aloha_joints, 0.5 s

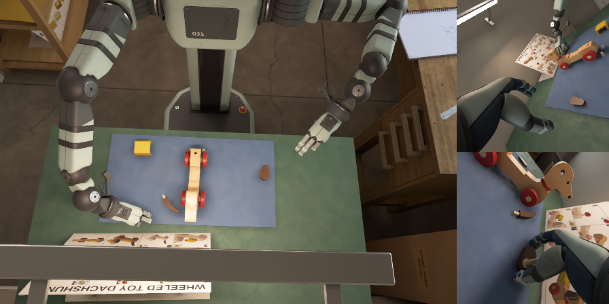R joints 94 22 17 48 -26 -45 -74, 611 -219 18, 0 0 -100, 31 95 -1, 63, tips 13 2 105, 20 78 106, 5 77 105, -8 34 56. L joints 110 100 72 129 37 -8 -96, 421 284 187, 26 -23 -94, -72 60 -35, 62, tips 13 -2 105, 20 -77 105, 5 -76 105, -8 -34 55. Torso joints 790. Base. Camera 752 6 1065, -32 6 -95, -1 100 6
[1.915, 1.739, 1.263, 2.255, 0.641, -0.136, -1.677, 0.77, 0.013, -0.002, 0.105, 0.020, -0.077, 0.105, 0.005, -0.076, 0.105, -0.008, -0.034, 0.055, 1.644, 0.386, 0.304, 0.839, -0.445, -0.784, -1.296, 0.78, 0.013, 0.002, 0.105, 0.020, 0.078, 0.106, 0.005, 0.077, 0.105, -0.008, 0.034, 0.056, 0.790, 0.000, 0.000, 0.000]

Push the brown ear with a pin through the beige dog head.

[1.915, 1.740, 1.263, 2.256, 0.641, -0.137, -1.677, 0.62, 0.013, -0.008, 0.105, 0.020, -0.070, 0.105, 0.005, -0.069, 0.105, -0.008, -0.034, 0.055, 1.645, 0.386, 0.303, 0.840, -0.446, -0.782, -1.297, 0.70, 0.013, 0.004, 0.105, 0.020, 0.075, 0.106, 0.005, 0.071, 0.105, -0.008, 0.034, 0.056, 0.790, 0.000, 0.000, 0.000]
